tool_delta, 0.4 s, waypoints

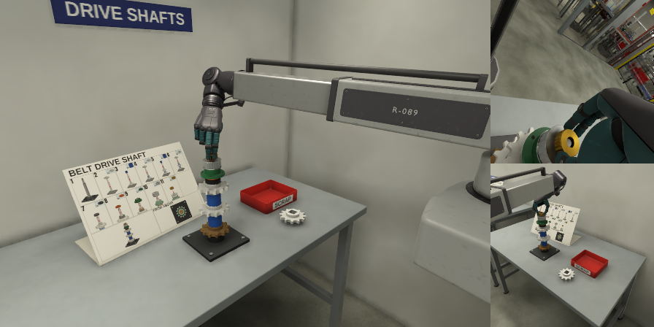R -101 256 835, -12 99 -2, 0 -2 -100, 28, tips 15 28 121, 23 70 123, 6 71 122, -8 28 64, -17 31 57. Base. Camera 560, 0 33 94, 100 1 0

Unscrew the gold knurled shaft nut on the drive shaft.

R500500502500501500501t500499500i500501500m500501500r500500501l501499501 B500500500
